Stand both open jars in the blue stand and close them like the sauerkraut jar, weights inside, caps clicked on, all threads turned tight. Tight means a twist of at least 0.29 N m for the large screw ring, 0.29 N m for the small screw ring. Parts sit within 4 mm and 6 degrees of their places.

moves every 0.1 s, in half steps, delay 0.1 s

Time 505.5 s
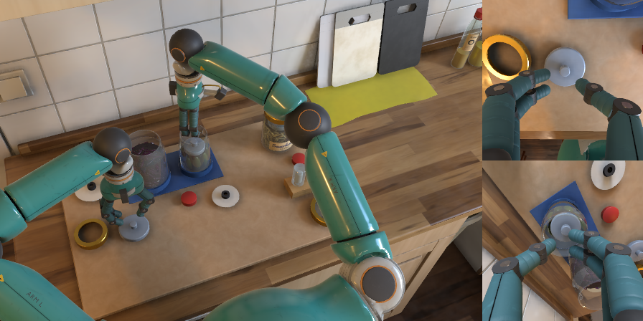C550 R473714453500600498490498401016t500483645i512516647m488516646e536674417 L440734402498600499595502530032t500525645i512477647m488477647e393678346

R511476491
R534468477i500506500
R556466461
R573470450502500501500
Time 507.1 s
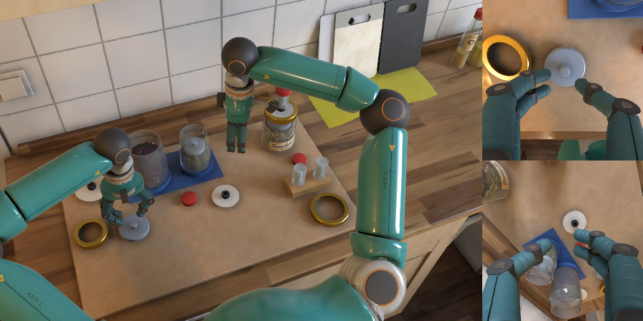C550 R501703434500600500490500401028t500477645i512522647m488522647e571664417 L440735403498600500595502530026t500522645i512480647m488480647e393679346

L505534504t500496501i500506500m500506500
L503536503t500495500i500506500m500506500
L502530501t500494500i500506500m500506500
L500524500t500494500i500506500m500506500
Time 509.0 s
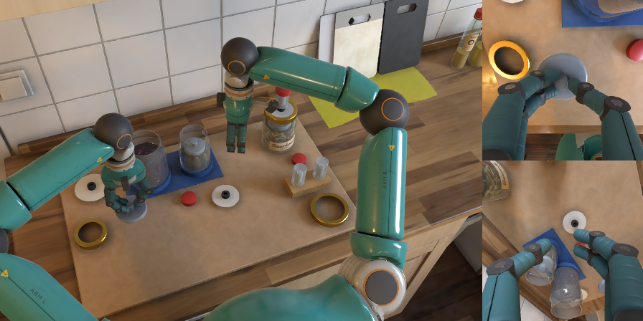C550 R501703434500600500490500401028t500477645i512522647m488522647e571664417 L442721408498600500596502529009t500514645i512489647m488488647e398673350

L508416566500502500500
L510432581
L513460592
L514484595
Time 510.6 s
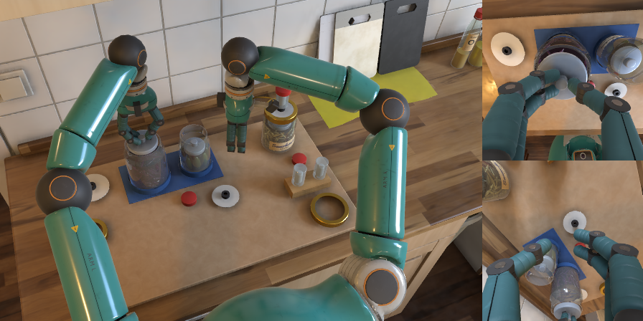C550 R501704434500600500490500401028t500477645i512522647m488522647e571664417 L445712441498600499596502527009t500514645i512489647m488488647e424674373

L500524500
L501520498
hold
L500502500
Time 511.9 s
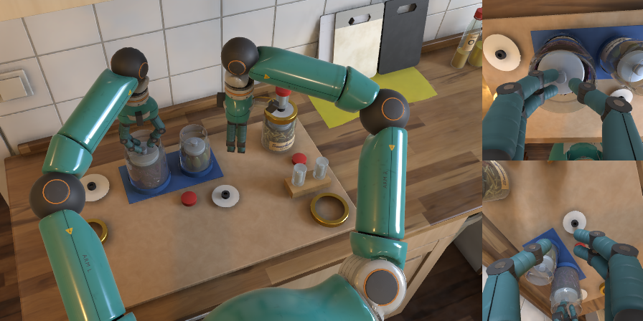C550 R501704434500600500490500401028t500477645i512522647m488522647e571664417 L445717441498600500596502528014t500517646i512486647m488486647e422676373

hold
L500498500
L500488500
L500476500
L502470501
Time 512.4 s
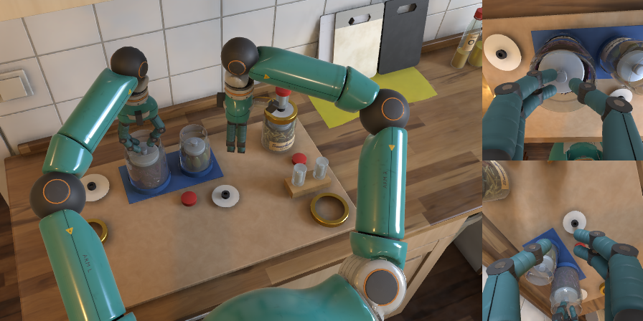C550 R501704434500600500490500401028t500477645i512522647m488522647e571664417 L445715441498600500596502528015t500517646i512485647m488485647e423675373

L500472500
L500484500
L500494500
hold
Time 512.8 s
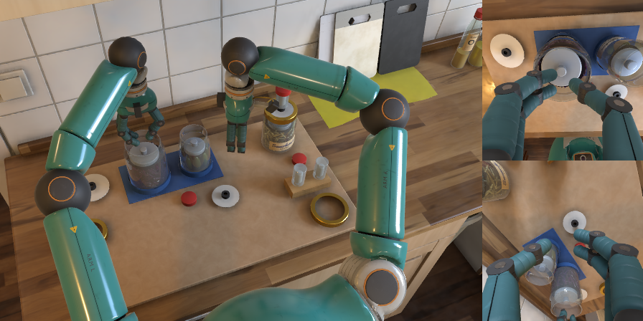C550 R501704434500600500490500401028t500477645i512522647m488522647e571664417 L445710441498600500596502528015t500517646i512485647m488485647e425674373

hold
R491504503497486501500t500496500i500504500m500504500 L496484499t500503500i500496500m500496500
R477506507496470501500t500487500i500513500m500513500 L487468496t500506500i500493500m500493500
R460512513491450501500t500480500i500520500m500521500e457512509 L456472488t500506500
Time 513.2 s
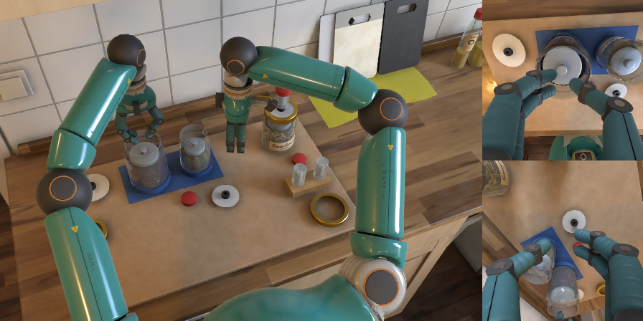C550 R499704435500600498501498400035t500473645i512526647m488525647e569665418 L444707441498600500596502528020t500519646i512482647m488482647e426672373

R446516517491432503500t500475500i500526500m500526500 L423492479499500502500
R438518518491422503500t500479500i500521500m500521500 L405520476e438504465
R440516518490424505500t500487500 L405546476
R453514515492440506500i500506499 L411566476
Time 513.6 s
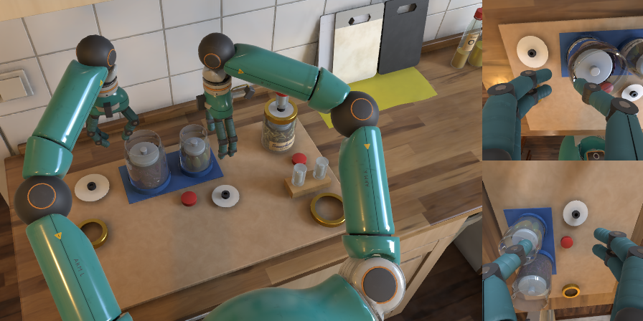C550 R486708438500600490552492415086t500448646i512551647m488551647e554670421 L425710436497600500596503528028t500523646i512478647m488478647e414674366

R472510510494462505500 L423578478499500502500
R486504504497480503500 L438586482
L454588487
L473572493
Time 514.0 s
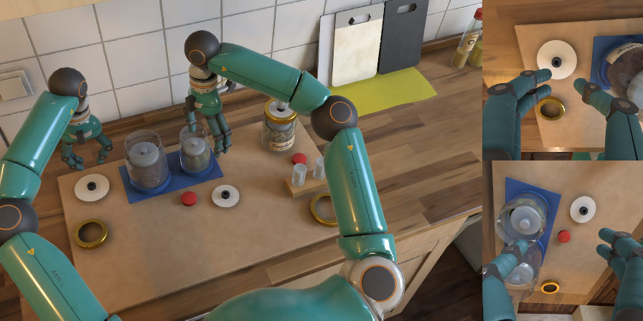C550 R482709439500599487567491427089t500446646i512553647m488552647e549672421 L411728432497600499596504527028t500523646i512478647m488478647e401682360

L489550496
R502500501 L496526499
hold
hold
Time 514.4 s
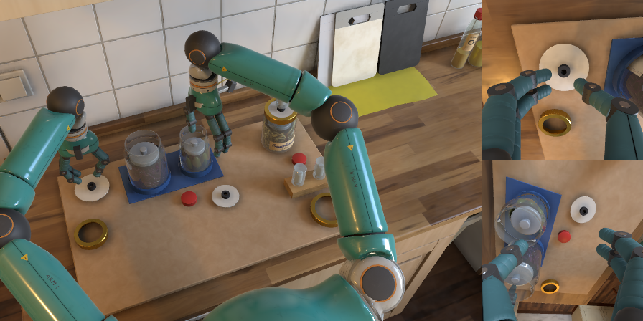C550 R483709440500599488567491426090t500446646i512553647m488553647e549672421 L409735432497600499596504528028t500523646i512478647m488478647e399685359

hold
hold
hold
L502500501
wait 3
R503516499501500498500
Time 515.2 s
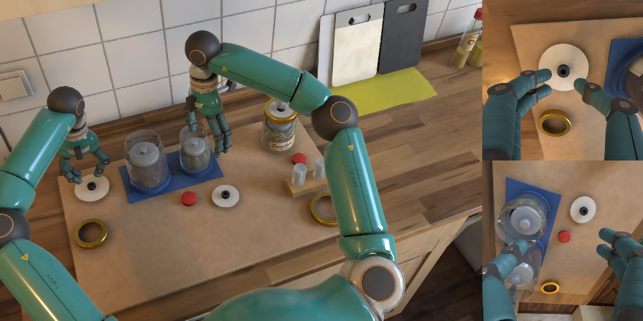C550 R483709440500599488567491426090t500446646i512553647m488553647e549672421 L410735432497600499596504527028t500523646i512478647m488478647e399685359

R503530497501500496500
R504538495501500496500 L499500502
R502538492
R502534492
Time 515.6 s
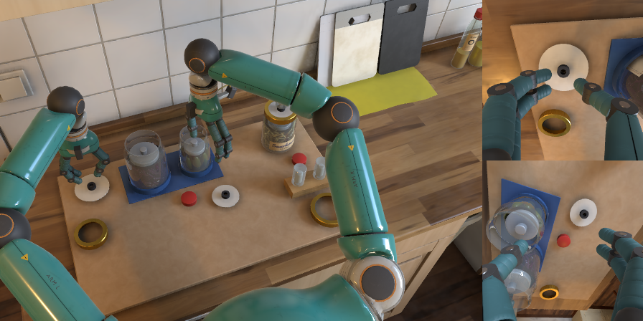C550 R483715439502599488567490426090t500446646i512553647m488553647e551675423 L410735432497600499596504528028t500523646i512478647m488478647e399685359

R502530492
R502526494
R499522497
R499512502
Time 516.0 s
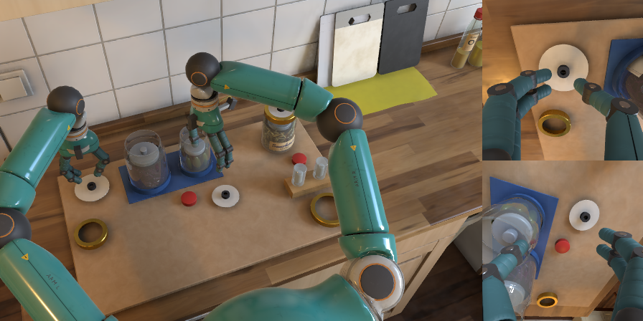C550 R484722437502599488567490426090t500446646i512553647m488553647e553677424 L410735432497600499596504527028t500523646i512478647m488478647e399685359

R499504504
R499500504
hold
hold
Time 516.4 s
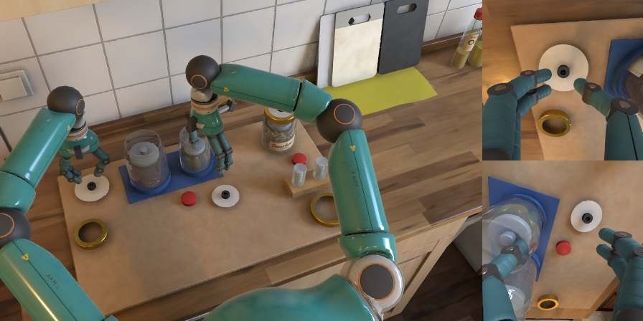C550 R483723438502599488567490426090t500446646i512553647m488553647e553678424 L410735432497600499596504527028t500523646i512478647m488478647e399685359

hold
R501494498
R501488496
R501478498
R499472502
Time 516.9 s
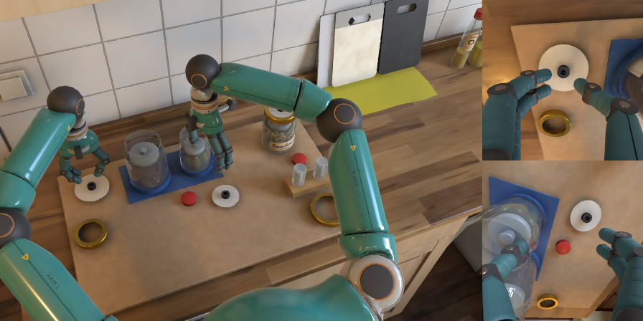C550 R484720438502599488567490426090t500446646i512553647m488553647e553677424 L410735432497600499596504528028t500523646i512478647m488478647e399685359

R498466508
R498462512
R498466512
R498476508
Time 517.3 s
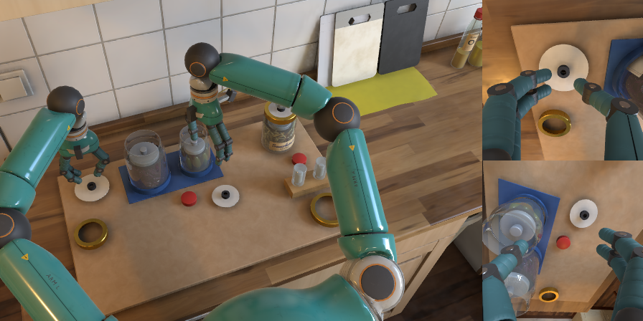C550 R483713440502599488567490426090t500446646i512553647m488553647e550674422 L410735432496600499596504528028t500523646i512478647m488478647e399685359

R499486504
hold
hold
hold
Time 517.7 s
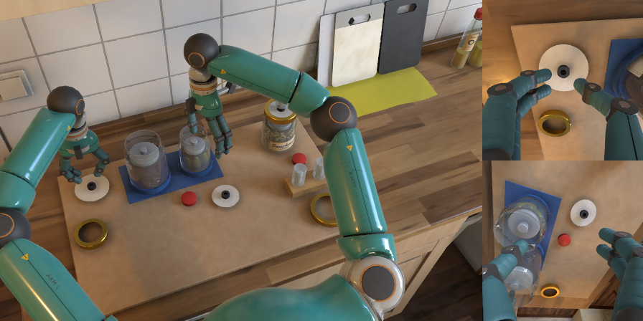C550 R483711440502599488567490426090t500446646i512553647m488553647e549673421 L410735432497600499596504527028t500523646i512478647m488478647e399685359

hold
hold
R499502502
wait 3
R500488500t500510500i500491500m500492500
R507476498503500499500t500513500i500488500m500489500
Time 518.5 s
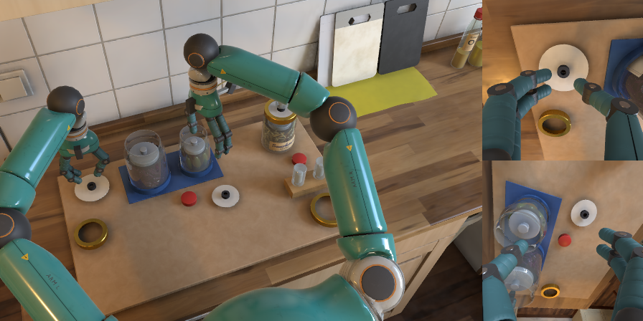C550 R483710440502599488567490426087t500448646i512552646m488552647e549673421 L410735432497600499596504527028t500523646i512478647m488478647e399685359

R529470488508500501500i500488500m500489500e536474493
R555470480512500502500i500488500m500488500
R569476476511500504500t500503500i500488500m500488500
R569486476510500503500t500503500i500488500m500488500
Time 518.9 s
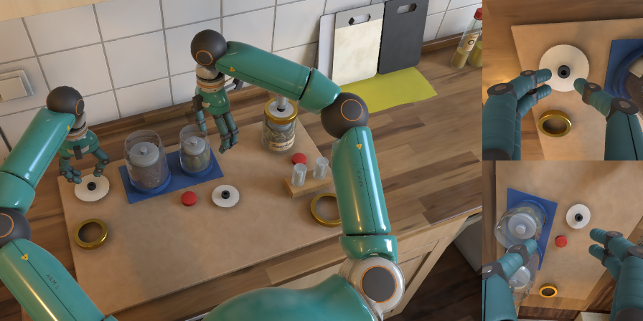C550 R491705438501600495567495426063t500459646i512539647m488539647e561668420 L410735432497600499596503527028t500523646i512478647m488478647e399685359

R552496483508500501500t500509500i500488500m500488500 L500500500
R533498489t500512500i500489500m500488500
R514498494t500512500i500495500m500494500
R505500497500500500500t500511500i500495500m500495500
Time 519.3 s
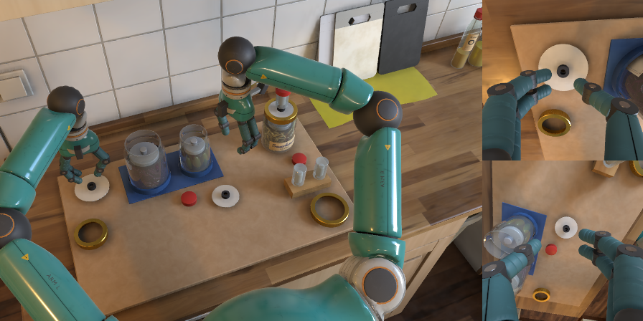C550 R501704434500600500567500426040t500468646i512525647m488525647e571668420 L410735432497600499596504527028t500523646i512478647m488478647e399685359

R500500500t500509497i500492498m500492498
Rt500503500i500498500m500498500
Rt500509497i500494498m500493498
Rt500500501i500502501m500502501
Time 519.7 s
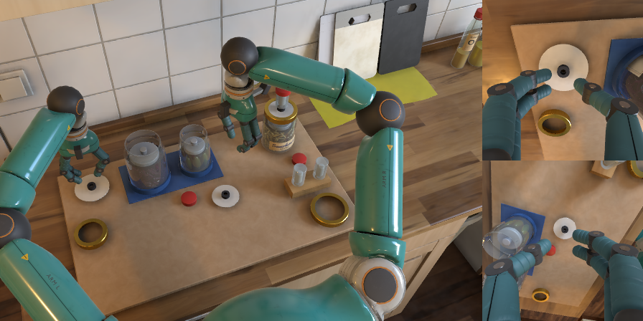C550 R501703434500600500567500426026t500477645i512520646m488520646e571668420 L410735432497600499596504527028t500523646i512478647m488478647e399685359

L500508500
Rm500504501 L502522501
L503532499
L501534498
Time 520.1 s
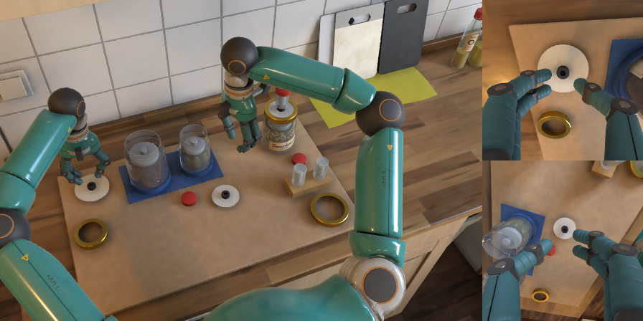C550 R501703434500600500567500426027t500478645i512521647m488522647e571668420 L410739432496600499596504527028t500523646i512478647m488478647e398687359

L500532500e495508496
L500528500e498504499
L502518501
hold
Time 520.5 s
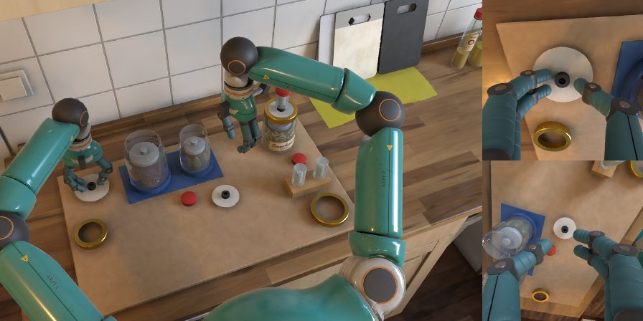C550 R501704434500600500567500426027t500478645i512521647m488522647e571668420 L410744432496600499596504528028t500523646i512478647m488478647e397688359

L500504500
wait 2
Lt500496500i500506499m500506499
hold
Lt500495500i500506500m500506500
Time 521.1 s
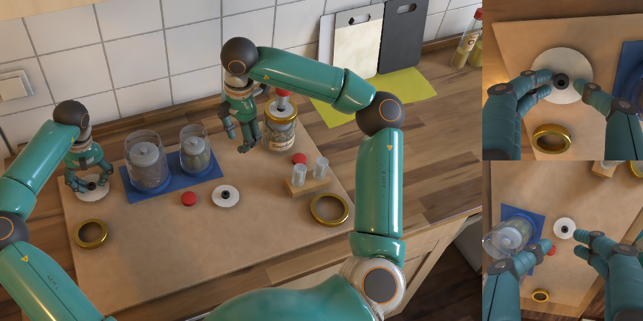C550 R501703434500600500567500426027t500478645i512521647m488522647e571668420 L410745432497600500596503527024t500521645i512480647m488480647e397688359

Lt500496500i500505500m500505500
Lt500496500i500499500m500504500
Lt500496500i500499500m500500499
Lt500496500m500499500
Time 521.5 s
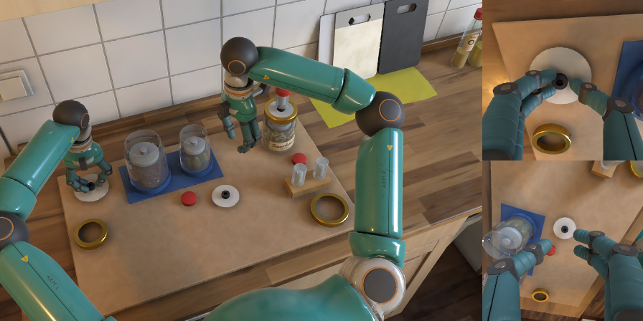C550 R501703434500600500567500426027t500478645i512521647m488522647e571668420 L410745432497600500596503528016t500517645i512483647m488485647e397688359

Lt500496500
Lt500496500
Lt500496501
Lt500496501
